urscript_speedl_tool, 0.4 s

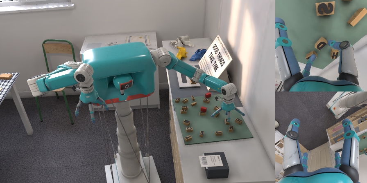R -282 849 1049, 0 100 1, 98 0 20, 126, tips 0 -73 123, 72 0 123, 0 72 123, -72 0 123. L 483 1228 1380, 8 100 -1, 11 0 99, 49, tips 0 31 123, 96 0 108, 0 -31 123, -96 0 108. Base. Camera 1288, -4 58 81, 100 8 0

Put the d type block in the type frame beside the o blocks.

speedl(in_tool([0.000, 0.000, 0.000, 0.00, 0.00, 0.00]), a=5) # right
rq_move(0) # right
set_thumb([0.000, 0.000, 0.000]) # right
set_index([0.000, 0.000, 0.000]) # right
set_middle([0.000, 0.000, 0.000]) # right
set_ring([0.000, 0.000, 0.000]) # right
speedl(in_tool([0.002, 0.003, 0.061, -0.02, -0.02, -0.13]), a=5) # left
rq_move(173) # left
set_thumb([0.000, -0.013, 0.002]) # left
set_index([0.000, 0.000, 0.000]) # left
set_middle([0.000, 0.010, 0.000]) # left
set_ring([0.000, 0.000, 0.000]) # left
set_base([0.000, 0.000, 0.000])
